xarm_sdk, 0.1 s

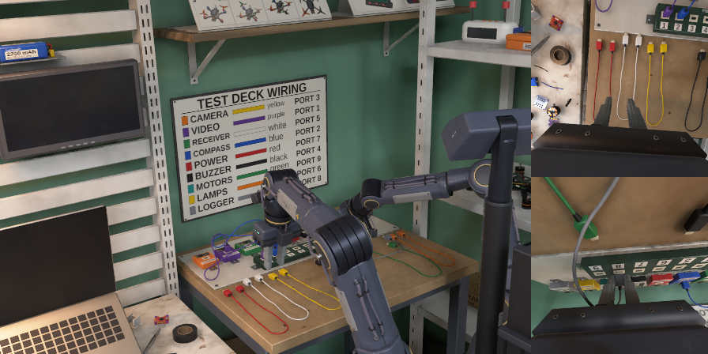R 635 -124 48, 69 0 -72, 0 100 0, 15. L 427 246 130, 21 0 -98, 0 -100 0, 27. Base. Camera -767 988 821, 81 -49 -32, -53 -84 -5
right.set_servo_cartesian([635.4, -124.2, 48.3, 179.9, 43.6, -179.8])
right.set_gripper_position(116)
left.set_servo_cartesian([427.5, 245.9, 129.9, -179.9, -12.1, 0.0])
left.set_gripper_position(209)
base.move(0.0, 0.0, 0.0)

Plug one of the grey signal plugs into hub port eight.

right.set_servo_cartesian([635.3, -124.1, 35.6, 180.0, 43.0, -179.8])
right.set_gripper_position(0)
left.set_servo_cartesian([427.8, 245.8, 129.7, -179.9, -12.1, 0.0])
base.move(0.0, -0.1, 0.0)
